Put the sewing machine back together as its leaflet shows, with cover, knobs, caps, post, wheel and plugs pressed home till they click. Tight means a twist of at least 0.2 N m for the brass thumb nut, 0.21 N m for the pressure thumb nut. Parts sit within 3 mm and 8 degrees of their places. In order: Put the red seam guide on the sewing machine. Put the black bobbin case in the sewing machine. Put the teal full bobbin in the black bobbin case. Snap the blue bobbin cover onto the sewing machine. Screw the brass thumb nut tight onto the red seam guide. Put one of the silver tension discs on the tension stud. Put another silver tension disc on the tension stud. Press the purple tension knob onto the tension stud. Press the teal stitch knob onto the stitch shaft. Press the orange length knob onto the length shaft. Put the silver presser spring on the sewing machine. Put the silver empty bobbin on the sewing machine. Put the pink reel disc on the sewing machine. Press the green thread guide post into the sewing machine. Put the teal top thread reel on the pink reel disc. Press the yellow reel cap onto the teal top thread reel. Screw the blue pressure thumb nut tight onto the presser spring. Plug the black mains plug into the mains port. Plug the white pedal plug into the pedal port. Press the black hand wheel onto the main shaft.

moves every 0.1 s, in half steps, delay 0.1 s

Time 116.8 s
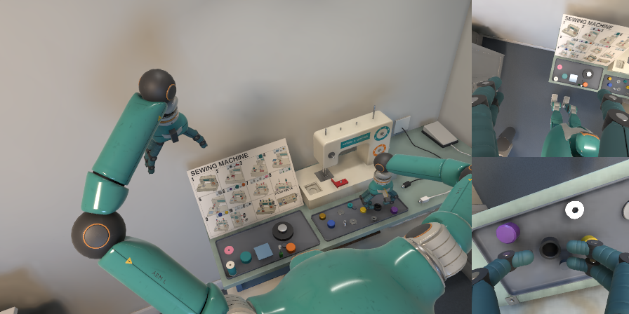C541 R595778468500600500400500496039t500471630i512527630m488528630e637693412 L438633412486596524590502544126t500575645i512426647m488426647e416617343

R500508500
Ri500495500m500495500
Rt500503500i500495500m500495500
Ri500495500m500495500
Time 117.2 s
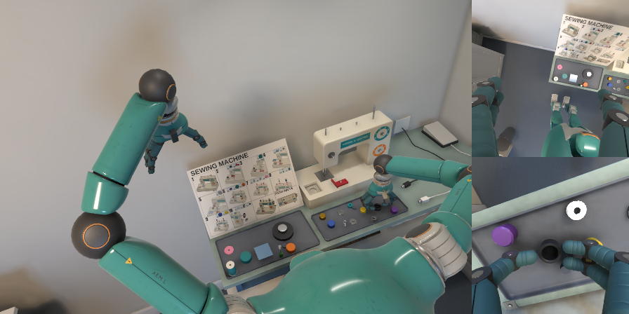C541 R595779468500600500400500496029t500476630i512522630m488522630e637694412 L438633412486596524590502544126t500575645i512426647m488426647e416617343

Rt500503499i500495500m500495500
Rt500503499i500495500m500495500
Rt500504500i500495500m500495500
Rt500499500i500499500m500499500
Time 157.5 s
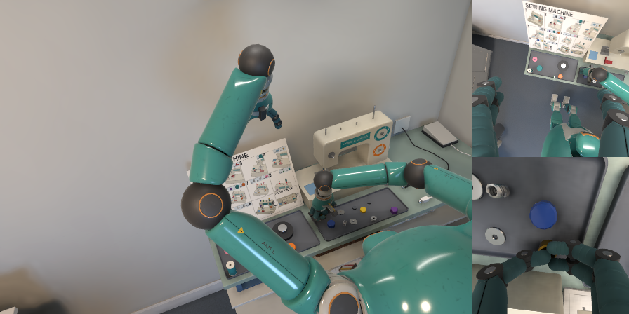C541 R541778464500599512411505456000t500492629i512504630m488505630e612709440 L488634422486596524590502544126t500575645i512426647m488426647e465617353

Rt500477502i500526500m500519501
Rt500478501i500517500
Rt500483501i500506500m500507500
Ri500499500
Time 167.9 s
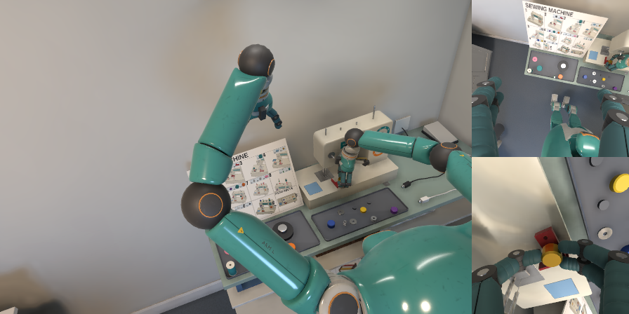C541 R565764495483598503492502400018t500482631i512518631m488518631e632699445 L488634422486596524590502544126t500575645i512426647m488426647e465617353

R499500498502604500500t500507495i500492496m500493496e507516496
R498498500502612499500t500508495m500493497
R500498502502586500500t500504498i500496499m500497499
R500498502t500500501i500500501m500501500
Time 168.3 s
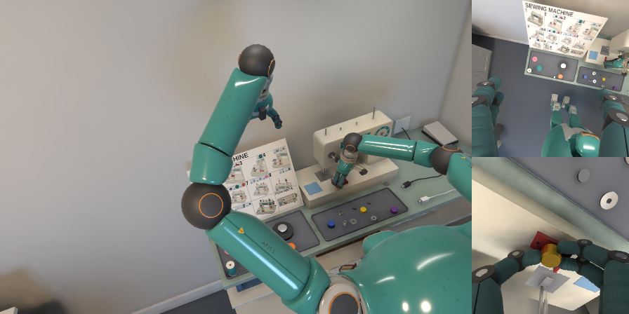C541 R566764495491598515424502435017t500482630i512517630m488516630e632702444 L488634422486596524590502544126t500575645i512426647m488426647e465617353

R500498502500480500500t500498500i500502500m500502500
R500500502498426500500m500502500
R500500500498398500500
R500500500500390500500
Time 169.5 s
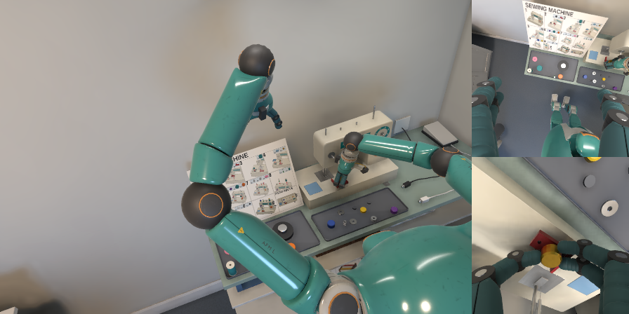C541 R566764495487598512439502421017t500482629i512517630m488517630e633703444 L488634422486596524590502544126t500575645i512426647m488426647e465617353

R498498501500514500500t500498500i500500501m500501500
R500498502500456500500t500498500i500501500
R500500502500410500500m500501500
R500502500498392500500
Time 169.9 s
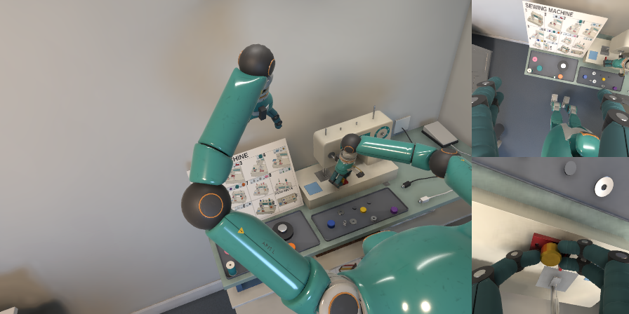C541 R565764495488598513434502425021t500480629i512518631m488518630e633703444 L488634422486596524590502544126t500575645i512426647m488426647e465617353

R500502498498390500500t500502500m500499500
R500500498500422500500t500506500m500495500
R500500500500470500500t500501500
R498500500500528500500t500502499i500498499m500499499e501516494
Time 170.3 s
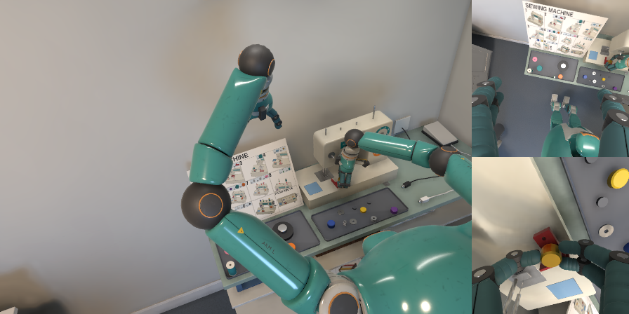C541 R565764495483598503493502400019t500481630i512518631m488517631e632702444 L488634422486596524590502544126t500575645i512426647m488426647e465617353

R500500498500578500500t500505497i500496498m500496497
R500500500502606500500t500509495i500493497m500494496
R500500500502614499500
R500498500502590500500t500504498i500496499m500498499
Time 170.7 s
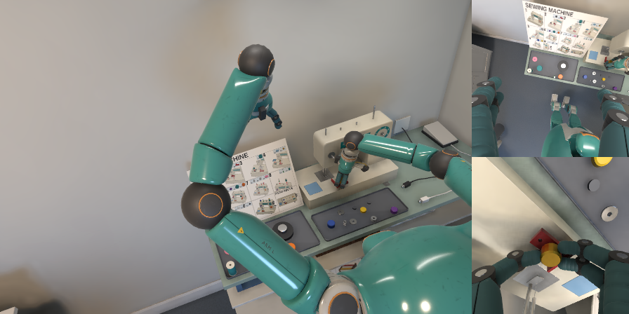C541 R565764495486598511448502415018t500482629i512517630m488516630e632706443 L488634422486596524590502544126t500575645i512426647m488426647e465617353

Rt500499500i500499500m500500501
R500500500500484500500t500498500i500501500m500501500
R500500500500432500500t500499500
R500500500498400500500
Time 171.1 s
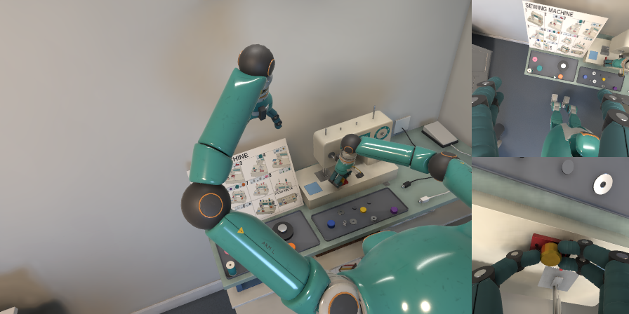C541 R565764495489598514428502431020t500480630i512518630m488516630e632706443 L488634422486596524590502544126t500575645i512426647m488426647e465617353

R500500500498388500500
R502500500500400500500t500502499i500496500
Rt500501500
R500500498500504500500i500496501e499510496
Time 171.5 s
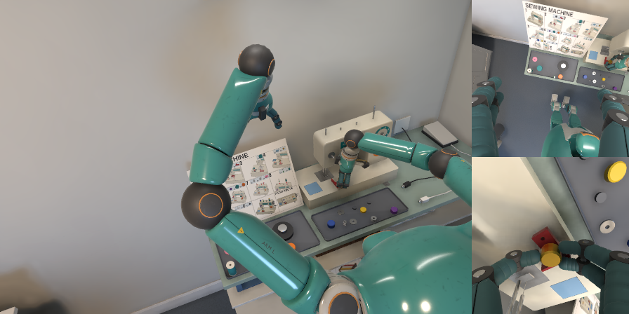C541 R565764495483598504487502401020t500480630i512517630m488517630e632705443 L488634422486596524590502544126t500575645i512426647m488426647e465617353

R500500500500558500500t500504498i500499499m500498499e502524490
R500500500502596500500t500507497i500497498m500496499
R498500500502614500500t500510495i500495496m500493497
R498500500500606500500t500505497i500497498m500496498
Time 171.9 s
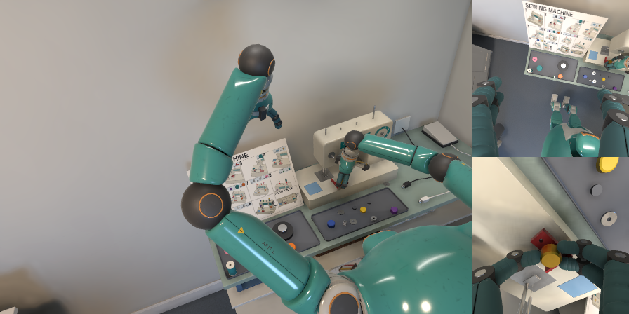C541 R566764495485598510455502411018t500481629i512516630m488517630e632708442 L488634422486596524590502544126t500575645i512426647m488426647e465617353

R498500501500560500500t500501500i500499500m500499500
R498498501500504500500t500498500i500501500m500501500
R500498502500444500500
R500500502500402500500m500501500
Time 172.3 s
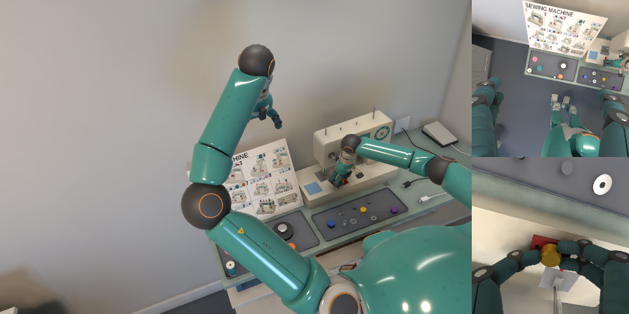C541 R565764495490598515424502435020t500480630i512517630m488517630e631709441 L488634422486596524590502544126t500575645i512426647m488426647e465617353

R500502500500386500500
R500502500500394500500t500501500m500496500
R500500500500436500500
R500498500500490500500t500502500i500499500m500499500
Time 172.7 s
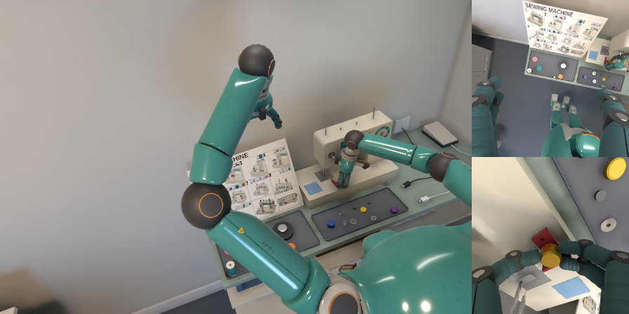C541 R565764495483598505484502401021t500480629i512518630m488517630e631707442 L488634422486596524590502544126t500575645i512426647m488426647e465617353

R502500499500550500500t500506498i500496499m500499499
R502500499500592500500t500509495i500494497m500496497
R500500500500612500500t500509495i500494497m500494496
R498500500500612500500t500506497i500495498m500495498
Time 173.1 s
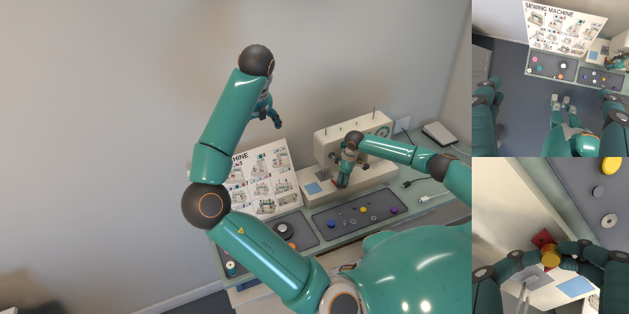C541 R565764495486598511450502414018t500482629i512517630m488516630e631709441 L488634422486596524590502544126t500575645i512426647m488426647e465617353

R498498500502572500500t500502499i500498499m500498499
R500498500502516500500t500499500i500501500m500501500
R500498500500456500500t500499500
R500500500498410500500m500501500
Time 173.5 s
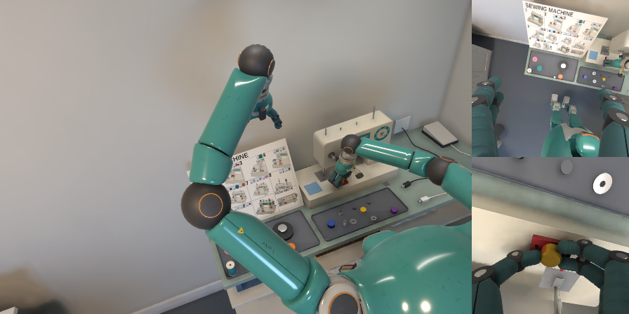C541 R566764495491598516420502440019t500481629i512517630m488517630e631710441 L488634422486596524590502544126t500575645i512426647m488426647e465617353

R500500500498390500500
R500500500500388500500
R500500500500420502500
R500500500500466500500
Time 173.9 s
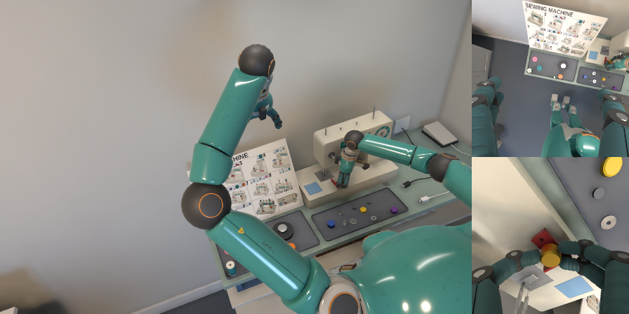C541 R565764495483598504488502401021t500480630i512518630m488518630e631707442 L488634422486596524590502544126t500575645i512426647m488426647e465617353

R498500500500492500500
hold
hold
R500500498500506500500t500501500i500499501m500498500
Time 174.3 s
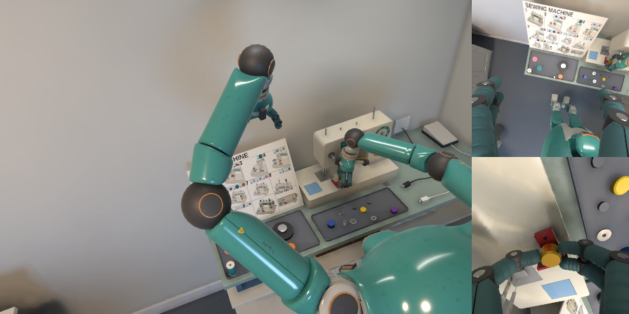C541 R565764495482598503496502400021t500480630i512518630m488518630e630707442 L488634422486596524590502544126t500575645i512426647m488426647e465617353

R500500498500516500500i500496501m500495500
R500500500500554500500i500495500
R500500500502592499500i500495500m500501500
R500500500502612499500t500504498i500498498m500499498
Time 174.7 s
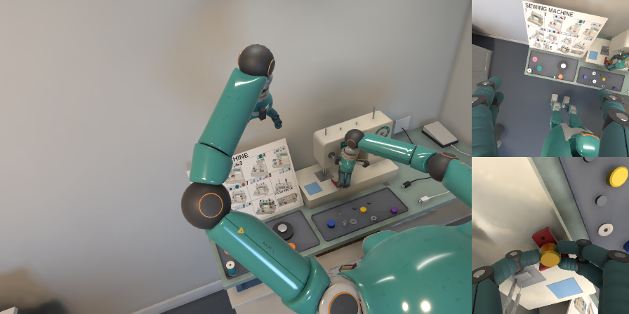C541 R565764494483598506477502403019t500479630i512516631m488516631e631708442 L488634422486596524590502544126t500575645i512426647m488426647e465617353

R500500502500612500500t500505498i500498498m500497498
R500500502500572500500t500502499i500499499m500498500e490500500
R500498502500516500500t500498501i500500501m500500501
R500498502500456500500t500497501i500502501m500501501
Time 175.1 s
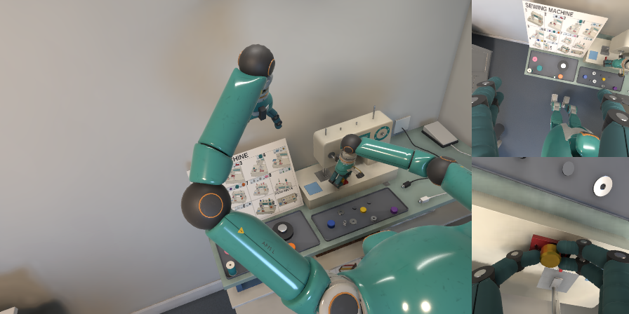C541 R566764495492598516419502442019t500480630i512516631m488516631e631709441 L488634422486596524590502544126t500575645i512426647m488426647e465617353

R500500500500412500500t500498500i500501500m500501500
R500502500500390500500
R502502500498388501500t500504499i500497499m500497499
R500500500498424501500t500508499i500494499m500494499
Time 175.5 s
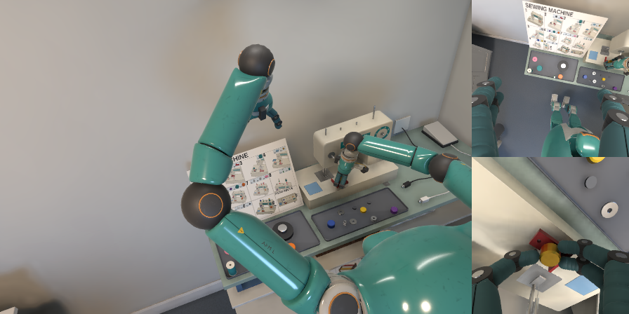C541 R565764495485598509461503408022t500478630i512517631m488517631e632708442 L488634422486596524590502544126t500575645i512426647m488426647e465617353

R500500500500474500500m500499499
R500500500502532499500t500502498i500497498m500498498
R500500500502582499500t500505496i500495496m500495497
R498500500500608500500t500507495i500493496m500493496
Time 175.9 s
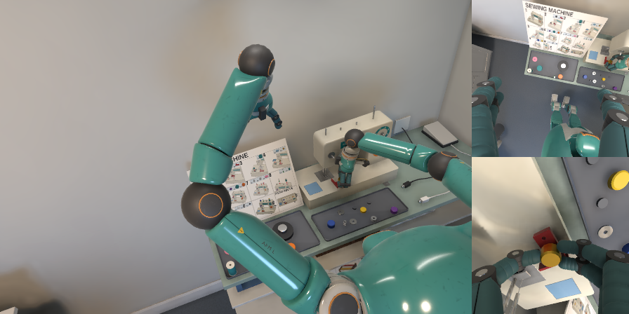C541 R565764495484598507474502403018t500480630i512516631m488516631e632707442 L488634422486596524590502544126t500575645i512426647m488426647e465617353

R498498500500616500500t500506497i500494498m500495498
R498498500502586500500t500503499i500497499m500498499
R500498502502534500500t500499500i500501500m500501500
R500498502500472500500t500498500i500502500m500502500
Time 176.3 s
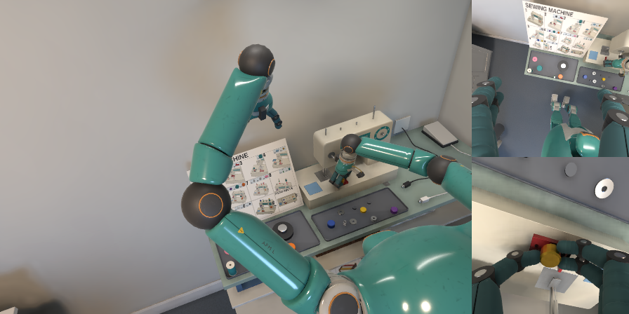C541 R566764495491598515420502440018t500481630i512516631m488516631e631710441 L488634422486596524590502544126t500575645i512426647m488426647e465617353

R500500500500422500500
R500502500500396502500
R502502500498388500500
R500500500498410500500t500502500i500494500m500495500
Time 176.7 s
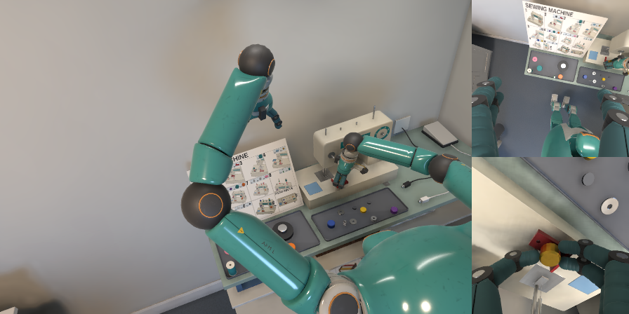C541 R565764495485598510455502411022t500479630i512518631m488518631e632708442 L488634422486596524590502544126t500575645i512426647m488426647e465617353

Rm500499500
R500500500500514500500t500502499i500499499
R502500500502568500500t500505498i500498498m500499499
R500500500502602500500t500509496i500496496m500495497
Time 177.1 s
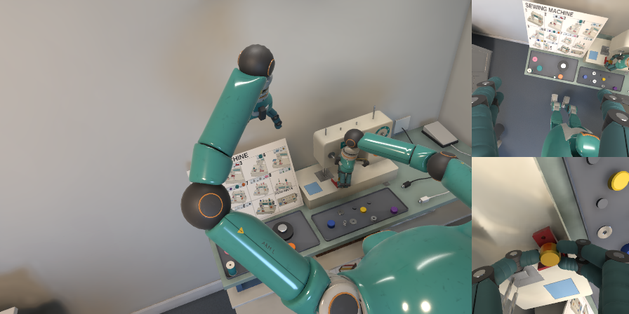C541 R565764495483598505479502402020t500479630i512516632m488517631e632708442 L488634422486596524590502544126t500575645i512426647m488426647e465617353

R498498500500616500500t500510495i500494496m500493496
R498498500500598500500t500505498i500496498m500496498
Rt500499500i500499500m500499500
R498498500500492500500t500497500i500502500m500502500
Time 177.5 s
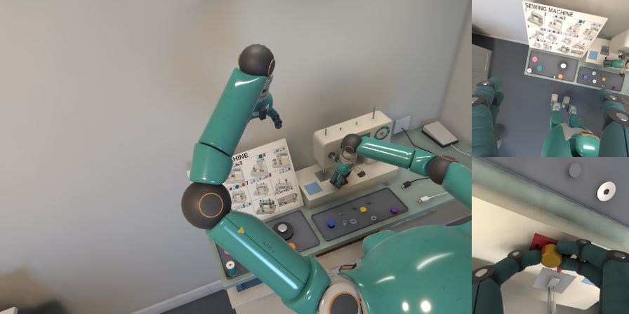C541 R566765495491598515422502437017t500482629i512515631m488517630e631710441 L488634422486596524590502544126t500575645i512426647m488426647e465617353

R498498500500438500500i500502500m500502500
R500498500500400500500t500499500
R500500500500388500500
R500502500498398500500t500502500i500495500m500495500
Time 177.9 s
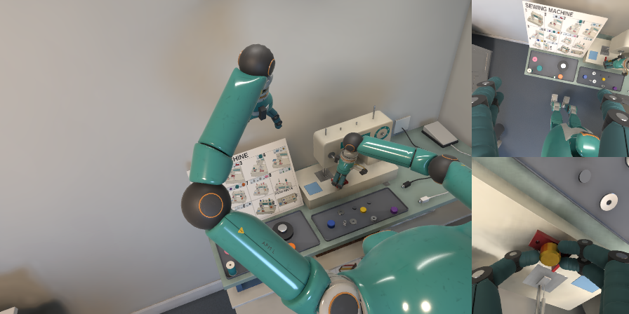C541 R565764495486598511449502414022t500479630i512517631m488518631e632708442 L488634422486596524590502544126t500575645i512426647m488426647e465617353

R500502500498442500500
R500500500500496500500i500499500m500495500
R502500500502554500500t500503498i500498498m500499499e513502499
R502500500502596500500t500507497i500495497m500498498
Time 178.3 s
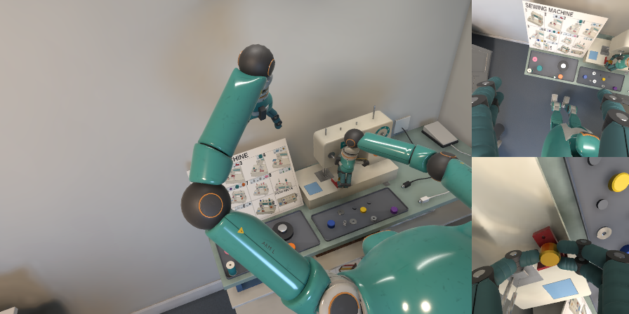C541 R565764494483598505484502401019t500479630i512516631m488515631e632707442 L488634422486596524590502544126t500575645i512426647m488426647e465617353

R500500500500614500500t500508496i500494497m500496497
R498500500500610500500t500505498i500496498m500496498
R498500501500566500500t500501500i500498500m500499500
R500500502500510500500t500498500i500501500m500501500
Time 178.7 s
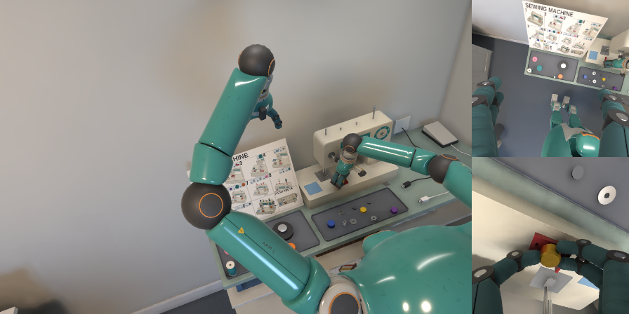C541 R565764495491598515420502440018t500481629i512516631m488516631e631709441 L488634422486596524590502544126t500575645i512426647m488426647e465617353

R500500502500450500500t500498500i500502500m500502500
R500500500500408500500t500498500m500501500
R500500500500390500500
R500500500500390500500t500505500i500497500m500497500
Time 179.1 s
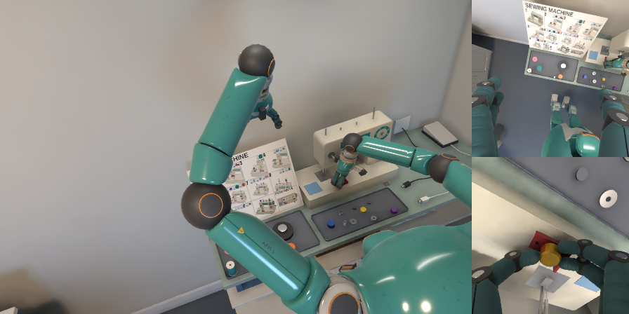C541 R565764495487598512444502417022t500478630i512517631m488517631e632708442 L488634422486596524590502544126t500575645i512426647m488426647e465617353

R500500500500428500500t500507500i500495500m500495500
R500500500500480500500t500502500i500495500m500499500
R500500498500538500500t500503498i500497498m500498498
R500502500500586500500t500506496i500495497m500495497
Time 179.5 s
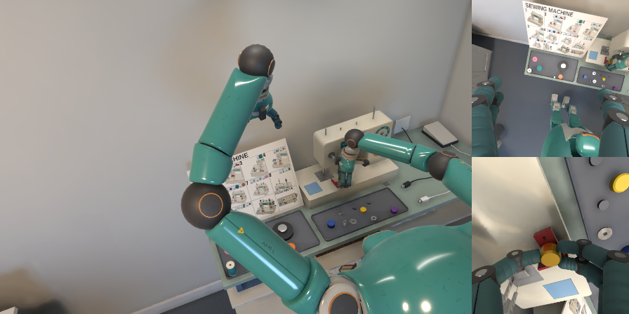C541 R565764494483598504488502401019t500480631i512516632m488516632e632707442 L488634422486596524590502544126t500575645i512426647m488426647e465617353

R498500500500608500500t500508495i500495496m500494496
R498500500500612500500t500507497i500495498m500495498
R498498500502582500500t500503499i500498499m500498499
R500498500502532500500t500499500i500500501m500501500
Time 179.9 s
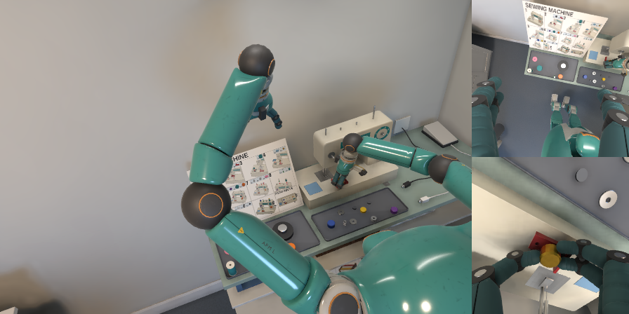C541 R565765495490598515423502436018t500481630i512516631m488516630e631709441 L488634422486596524590502544126t500575645i512426647m488426647e465617353

R500500502500472500500t500498500i500502500m500502500
R500500502498422500500
R500500500498394500500
R500500500500388500500
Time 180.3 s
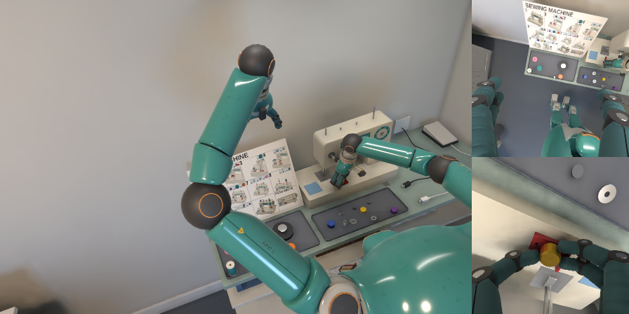C541 R565764495488598513438502422022t500479630i512517631m488517631e631708441 L488634422486596524590502544126t500575645i512426647m488426647e465617353

R500500500500410502500t500507500i500495500m500495500
Rt500503500
R500500498500516500500t500502499i500499499m500500499
R500502498500570498500t500504497i500497497m500498498
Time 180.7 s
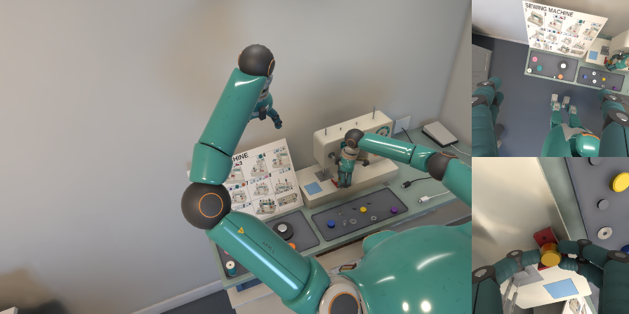C541 R565764495482598503493502400019t500480631i512517632m488516631e631706442 L488634422486596524590502544126t500575645i512426647m488426647e465617353

R500502500500600498500t500508495i500495497m500496497e509508498
R498500500502612500500t500510495i500494497m500493497
R498498500502598500500t500506497i500496498m500496498
R498498500500552500500t500501500i500499500m500499500
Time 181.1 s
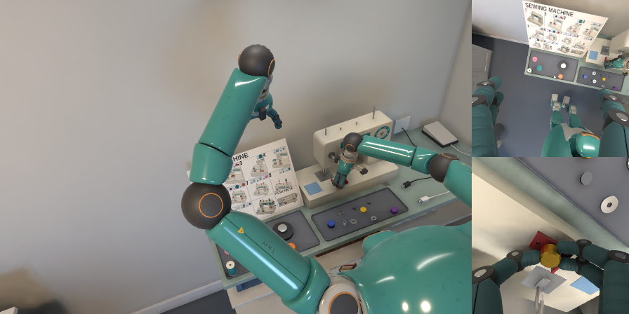C541 R565765495489598514427502431018t500481630i512516630m488516630e631709442 L488634422486596524590502544126t500575645i512426647m488426647e465617353

R500498500500498500500t500498500i500501500m500502500
R500498500500442500500
R500500500500402500500i500501500
R500500500500388500500
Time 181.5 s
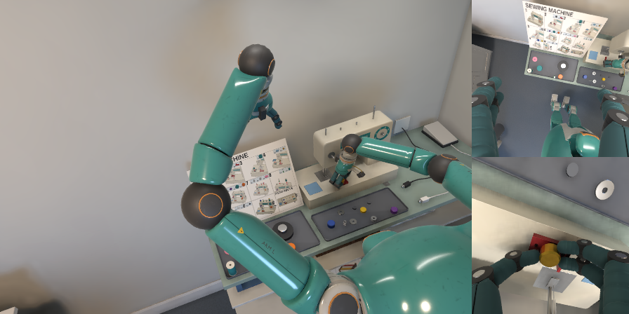C541 R565764494489598514431502427021t500479630i512516630m488517630e632708442 L488634422486596524590502544126t500575645i512426647m488426647e465617353

R500502500500394500500
R500500502500434500500
R498500500500474500500
hold
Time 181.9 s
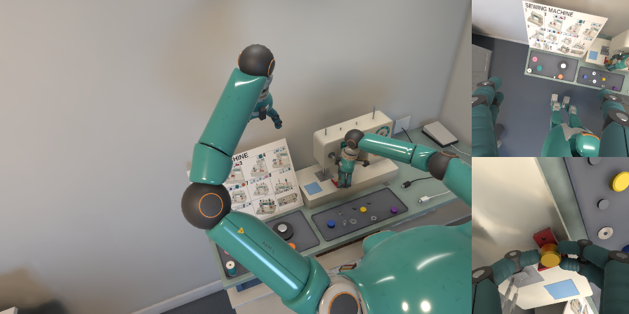C541 R565764495482598503494502400021t500479630i512517630m488518630e631706443 L488634422486596524590502544126t500575645i512426647m488426647e465617353

hold
R502498500500506500500t500502499i500496500m500496500
R501498502500518500500i500495500m500495500
R501498502500554500500t500502500i500495500
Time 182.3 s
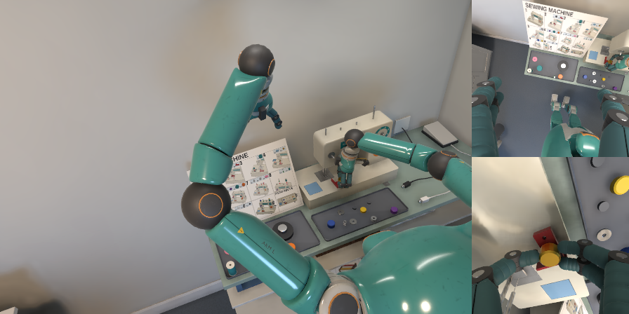C541 R565764494483598503493502400020t500479630i512516631m488516630e631706443 L488634422486596524590502544126t500575645i512426647m488426647e465617353

R500498502500592500500t500503499i500498499m500500499
R500500502500612500500t500507497i500496497m500497498
R500500502500612500500t500508496i500495496m500496497
R500498502502572500500t500502499i500497499m500498499
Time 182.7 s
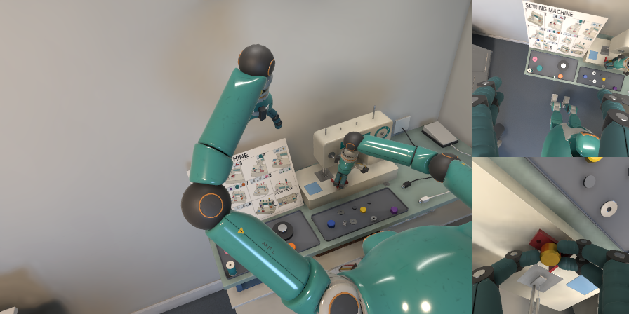C541 R565764495487598512440502420019t500480630i512516631m488516631e632708442 L488634422486596524590502544126t500575645i512426647m488426647e465617353

R500498500502520500500t500498501i500500501m500500501
R500498500500460500500t500496501i500501501m500502501
R502500500498414500500i500501500
R502502500498392500500m500501500
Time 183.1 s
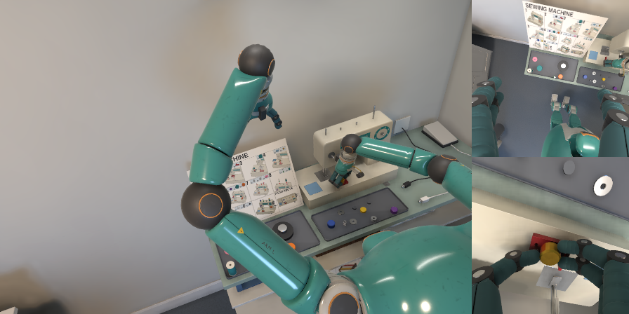C541 R565764495489598515427502432021t500478630i512517632m488517631e631709442 L488634422486596524590502544126t500575645i512426647m488426647e465617353

R500502500500388500500t500504499i500497499m500498499
R500500500500418500500t500508499i500493499m500499499
R500500500500468500500m500499499
R500500500500528500500t500501499i500498498m500499499
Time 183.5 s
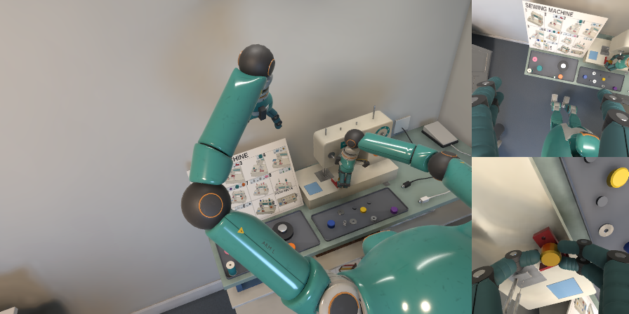C541 R565764495483598503493502400019t500481630i512516632m488517631e631706443 L488634422486596524590502544126t500575645i512426647m488426647e465617353

R500500500500578500500t500503497i500495496m500496498e511504497
R498500500502606500500t500507495i500493495m500493497
R498498500502612500500t500509496i500492496m500492497
R500498502500590500500t500504498i500495498m500496499
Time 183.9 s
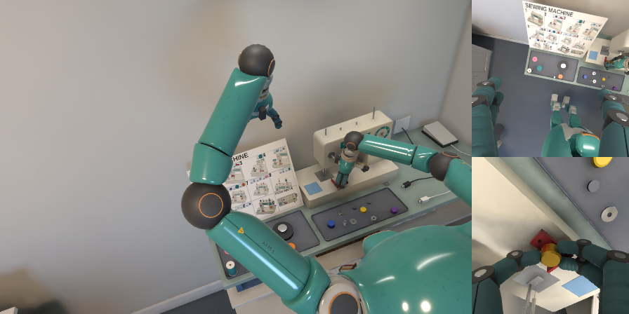C541 R565764495486598511447502415018t500481629i512516631m488516630e632707442 L488634422486596524590502544126t500575645i512426647m488426647e465617353

R500498502500542500500t500500501i500499500m500501500
R500498502500486500500t500498500i500501500m500502500
R500498502500432500500m500502500
R502500500500398500500i500501500
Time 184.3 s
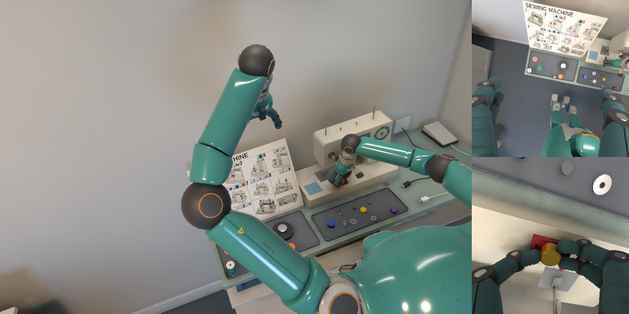C541 R565764495490598515423502437020t500480630i512517632m488517631e631708442 L488634422486596524590502544126t500575645i512426647m488426647e465617353

R502502500500386500500
R500500500500402500500t500502500i500498499m500495500
R498500500500448502500t500503499i500497498m500498499
R500500500500502500500t500506497i500495497m500496497
